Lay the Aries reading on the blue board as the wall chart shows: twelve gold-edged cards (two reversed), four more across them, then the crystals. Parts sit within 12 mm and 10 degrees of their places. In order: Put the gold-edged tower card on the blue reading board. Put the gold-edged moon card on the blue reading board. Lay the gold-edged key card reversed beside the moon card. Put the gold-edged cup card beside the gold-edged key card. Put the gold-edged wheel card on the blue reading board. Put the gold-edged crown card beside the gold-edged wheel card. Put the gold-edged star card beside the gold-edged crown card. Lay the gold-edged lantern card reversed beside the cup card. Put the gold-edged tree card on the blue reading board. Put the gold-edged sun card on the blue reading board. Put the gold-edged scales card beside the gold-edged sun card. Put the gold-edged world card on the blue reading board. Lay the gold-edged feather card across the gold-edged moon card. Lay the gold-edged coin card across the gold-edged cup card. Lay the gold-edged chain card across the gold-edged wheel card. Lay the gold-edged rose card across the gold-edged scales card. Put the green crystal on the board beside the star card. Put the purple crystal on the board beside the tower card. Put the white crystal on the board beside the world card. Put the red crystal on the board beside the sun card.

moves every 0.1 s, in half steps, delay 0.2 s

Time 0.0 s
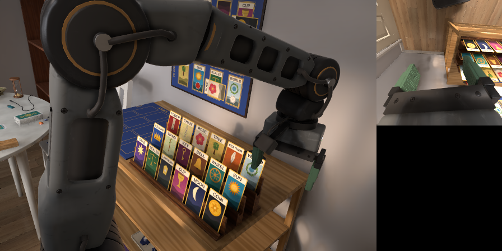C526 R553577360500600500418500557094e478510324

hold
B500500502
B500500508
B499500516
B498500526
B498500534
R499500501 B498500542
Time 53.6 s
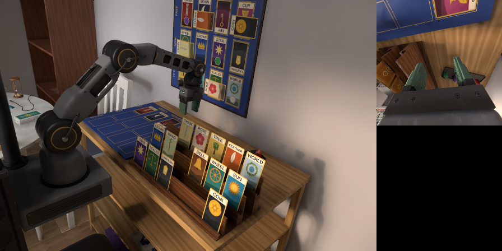C526 R512615523495600496575506565060e447545474

R530472371501500499500
R531486367501500499500
R531494367500500497500
R531498367500500497500
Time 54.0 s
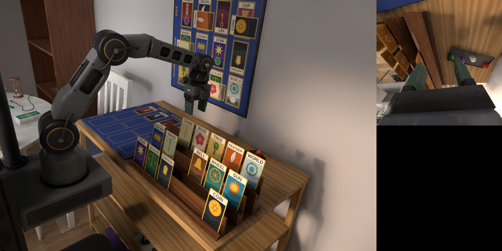C526 R518606496496600498576504565060e444538461

R532498364
R532498364500500497500
R530500369500500497500
R530506374501500499500
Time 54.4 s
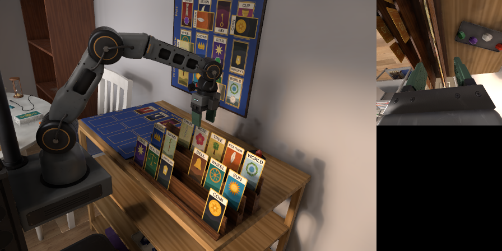C526 R524606468498600498576503565060e444537451

R529512380501500499500
R526522397
R519530416
R515534441499500499500
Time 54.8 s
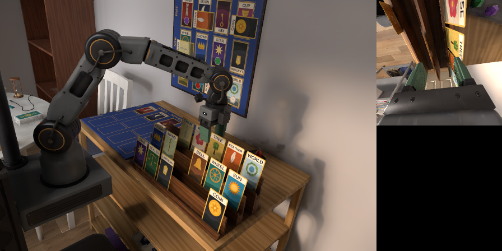C526 R530607442499600500576501566060e448539443

R509530462
R505518482
hold
hold
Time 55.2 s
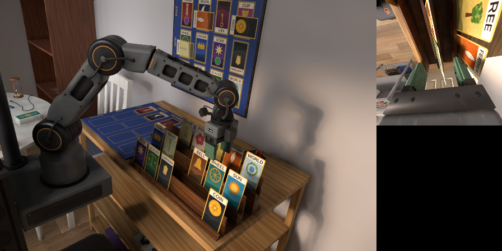C526 R532614431500600500575500566060e451541439

R499500501
R499504501500500500460
R500526500500500500460
R500548500500500500460
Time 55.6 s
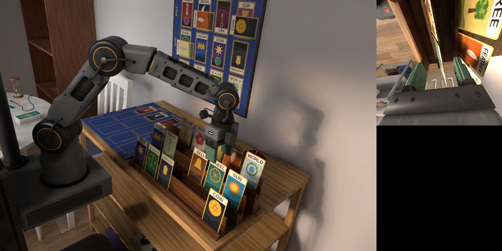C526 R532614431500600500575500566060e451541439

R499556499
R495550497500500500460
R491534492500500500460
R489518491500500500463
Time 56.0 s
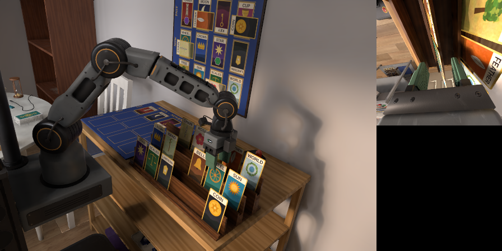C526 R532623431500600500575500566041e453543439

R493504493
R496500496
R499500499
hold
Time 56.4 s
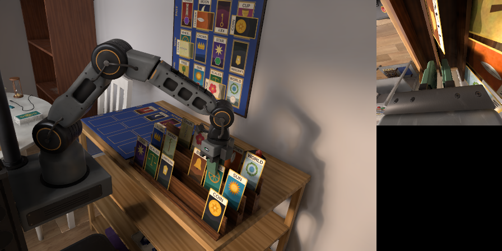C526 R530627429500600500575500566005e453542438

hold
R500478500
R500452500
R500420500
